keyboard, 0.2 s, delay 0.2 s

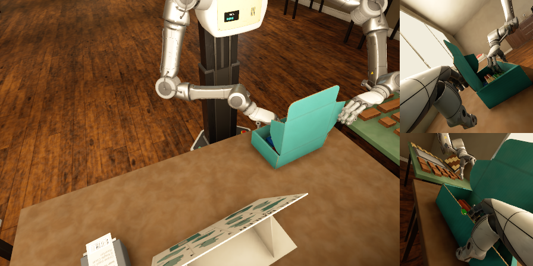R 265 757 761, 26 97 -3, 86 -24 -45, 70, tips 12 8 134, 25 94 135, 7 95 133, -12 94 131. L 554 675 718, -46 84 -29, 73 54 41, 69, tips 12 -8 134, 24 -94 135, 7 -93 135, -11 -94 131. Base. Camera 1595, -5 70 71, 100 8 0

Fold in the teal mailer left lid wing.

R> x1 L> a3 r1 w7 k1 q2
